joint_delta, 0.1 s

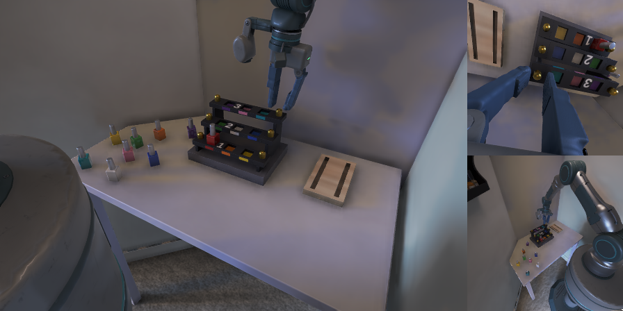R joints 18 53 84 7 43 -17, 637 -173 170, 1 8 -100, 10 99 8, 27. Torso joints 293. Camera 7 -354 475, 73 35 -59, 42 -91 -1

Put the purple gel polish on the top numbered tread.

R477449539486508604500
